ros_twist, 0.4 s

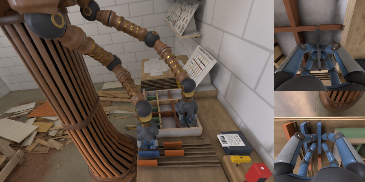R 402 -289 69, 0 0 -100, 71 71 0, 30, tips 0 -25 179, 25 0 179, 0 25 179, -25 0 179. L 658 -114 68, 2 1 -100, 73 68 2, 15, tips 0 16 178, 19 -3 178, 2 -18 178, -17 1 178. Base. Camera 456 -780 793, -12 82 -56, 99 5 -13

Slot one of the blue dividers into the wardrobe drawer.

right_twist: {linear: {x: 0.000, y: -0.001, z: -0.021}, angular: {x: 0.00, y: 0.00, z: 0.00}}
right_gripper: {position: 0.006}
right_thumb: {thumb_x: 0.000, thumb_y: 0.014, thumb_z: 0.000}
right_index: {index_x: -0.015, index_y: 0.000, index_z: 0.001}
right_middle: {middle_x: 0.000, middle_y: -0.013, middle_z: 0.001}
right_ring: {ring_x: 0.012, ring_y: 0.000, ring_z: 0.000}
left_twist: {linear: {x: 0.001, y: 0.000, z: 0.028}, angular: {x: 0.00, y: 0.01, z: 0.00}}
left_gripper: {position: 0.017}
left_thumb: {thumb_x: 0.000, thumb_y: 0.009, thumb_z: 0.001}
left_index: {index_x: 0.010, index_y: -0.006, index_z: 0.003}
left_middle: {middle_x: 0.005, middle_y: -0.009, middle_z: 0.004}
left_ring: {ring_x: -0.006, ring_y: 0.003, ring_z: 0.003}
cmd_vel: {linear: {x: 0.000, y: 0.000}, angular: {z: 0.000}}
